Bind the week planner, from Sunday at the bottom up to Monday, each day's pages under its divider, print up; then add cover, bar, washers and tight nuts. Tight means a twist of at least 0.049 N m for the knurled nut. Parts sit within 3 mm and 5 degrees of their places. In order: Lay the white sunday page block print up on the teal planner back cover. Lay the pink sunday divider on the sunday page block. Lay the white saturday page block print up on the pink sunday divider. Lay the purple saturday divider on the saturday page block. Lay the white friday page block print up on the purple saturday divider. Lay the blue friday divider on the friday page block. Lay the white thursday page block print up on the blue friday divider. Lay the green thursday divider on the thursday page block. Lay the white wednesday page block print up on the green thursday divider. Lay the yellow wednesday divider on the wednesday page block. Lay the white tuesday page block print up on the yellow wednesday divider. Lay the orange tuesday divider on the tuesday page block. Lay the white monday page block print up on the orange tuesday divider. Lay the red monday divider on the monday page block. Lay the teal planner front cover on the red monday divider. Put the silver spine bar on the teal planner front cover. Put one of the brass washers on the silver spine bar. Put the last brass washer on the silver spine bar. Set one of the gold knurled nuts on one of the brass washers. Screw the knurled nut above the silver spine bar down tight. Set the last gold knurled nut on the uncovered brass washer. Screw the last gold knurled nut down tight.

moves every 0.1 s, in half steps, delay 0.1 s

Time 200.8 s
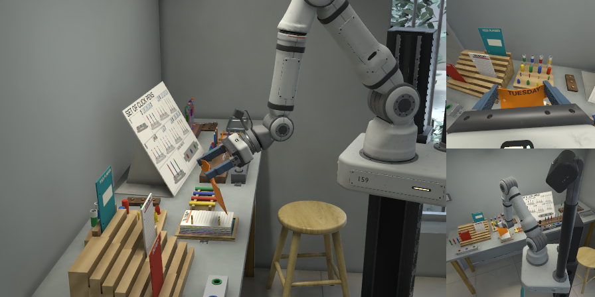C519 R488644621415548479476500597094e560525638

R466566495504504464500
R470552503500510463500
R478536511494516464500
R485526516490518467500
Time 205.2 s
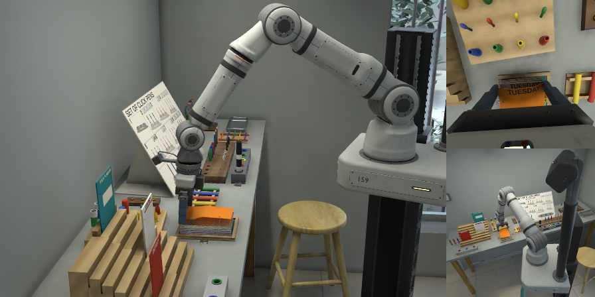C519 R475679628492600500511501599094e538548639

hold
hold
R500498500500500500516
hold
hold
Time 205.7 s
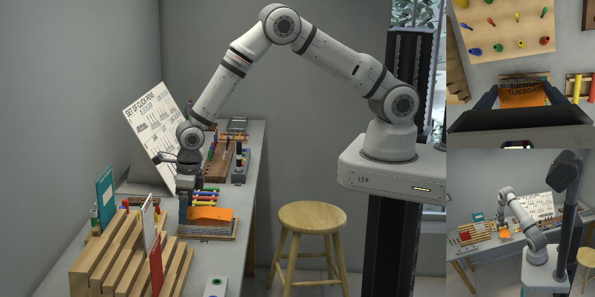C519 R475679628492600500510501599094e538548639

hold
hold
hold
R500498502
R501496504
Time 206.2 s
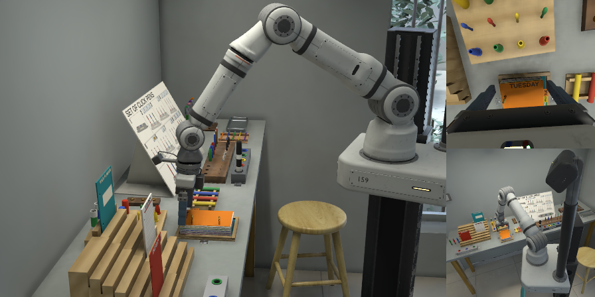C519 R475679628492600500510501599110e538548639

R500490500498500502500
R499482494495500507500
R494468485493502516500
R493454477491502523500
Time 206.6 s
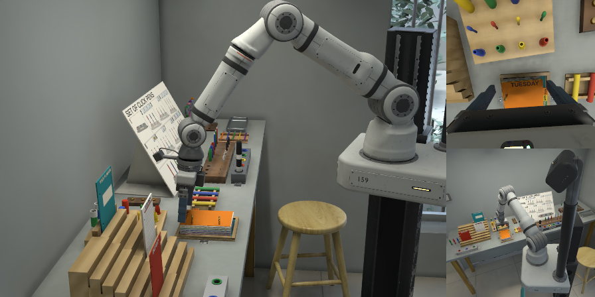C519 R475676627488599497510504599110e540546639

R491444469488502529500
R489438461487502534500
R488440456490500535500
R486444450492500537500
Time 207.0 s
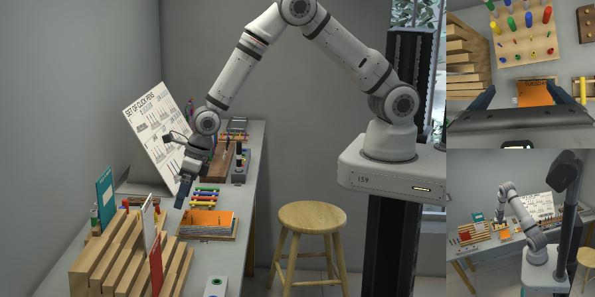C519 R473664620466594490510514598110e548536638

R487452442492500537500
R488460437496500538500
R486468431500500537500
R487474427503500538500
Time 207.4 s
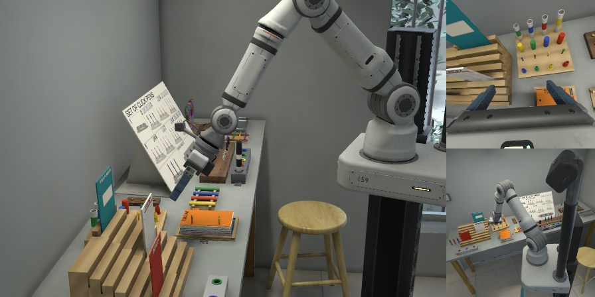C519 R470654607442580487505520598110e555531633

R487476425505500538500
R488478429507500537500
R489480433508502537500
R492484436510506537500
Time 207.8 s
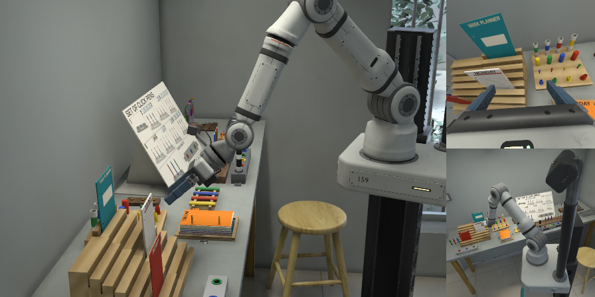C519 R467649592422562490500516599110e557533622

R492486440510508537500
R494486446512508534500
R493488450514510534500
R494488454514512534500
